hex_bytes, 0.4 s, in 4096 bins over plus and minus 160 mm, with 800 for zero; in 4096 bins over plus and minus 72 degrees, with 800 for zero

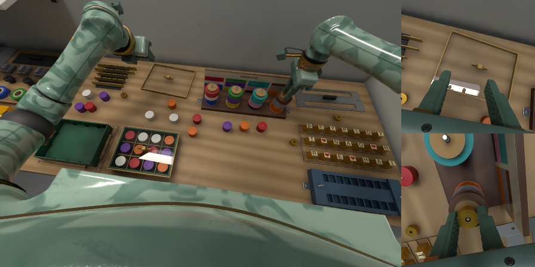R 319 457 387, -1 100 0, 15 1 99, 26. L -199 387 485, 9 82 57, 99 -1 -14, 47. Base. Camera 568, 0 90 43, 100 0 0

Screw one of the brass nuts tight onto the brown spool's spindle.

8008008007FF8007F9A5E80080080080080080092B800800800
